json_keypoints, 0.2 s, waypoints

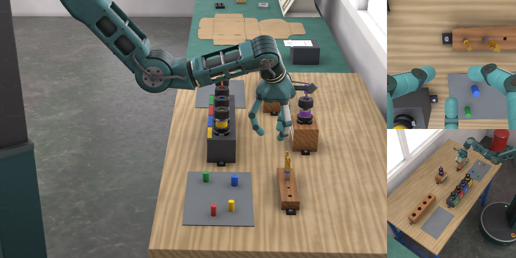R 518 -275 133, 0 0 -100, -94 -35 0, 46, tips 0 -31 152, 28 16 152, -27 16 153. Base. Camera -518 -1400 849, 52 74 -42, 82 -57 -1
{"arm": {"points": [518.6, -275.2, 253.4, 549.6, -263.9, 133.4, 487.2, -286.8, 133.5], "thumb": [0.0, -31.5, 152.5], "index": [27.6, 15.9, 152.5], "middle": [-27.0, 15.6, 152.6]}, "base": [0.0, 0.0, 0.000]}

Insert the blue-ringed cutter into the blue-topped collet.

{"arm": {"points": [509.5, -320.1, 243.3, 539.8, -310.0, 123.0, 476.8, -331.3, 123.7], "thumb": [0.0, -31.4, 152.6], "index": [27.9, 16.0, 152.5], "middle": [-27.1, 15.5, 152.6]}}
